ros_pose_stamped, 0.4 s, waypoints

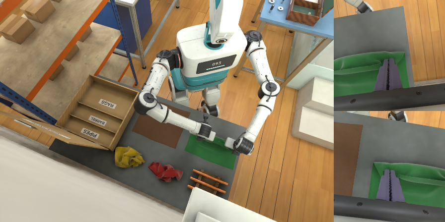R 406 -132 859, -19 14 -97, 60 80 0, 2. L 521 20 856, -20 14 -97, 61 79 -1, 2. Base. Camera 691 -392 1983, -40 9 -91, 26 97 -2
right_pose: {position: {x: 0.4058, y: -0.1319, z: 0.8586}, orientation: {x: -0.317, y: -0.941, z: -0.036, w: 0.115}}
right_gripper: {position: 0.0024}
left_pose: {position: {x: 0.5206, y: 0.0197, z: 0.8563}, orientation: {x: -0.322, y: -0.939, z: -0.033, w: 0.116}}
left_gripper: {position: 0.0025}
base: {forward: 0.0000, left: 0.0000, turn_left: 0.000}

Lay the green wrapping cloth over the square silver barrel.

right_pose: {position: {x: 0.4076, y: -0.1337, z: 0.8537}, orientation: {x: -0.318, y: -0.939, z: -0.041, w: 0.123}}
right_gripper: {position: 0.0000}
left_pose: {position: {x: 0.5231, y: 0.0176, z: 0.8514}, orientation: {x: -0.321, y: -0.938, z: -0.040, w: 0.124}}
left_gripper: {position: 0.0005}
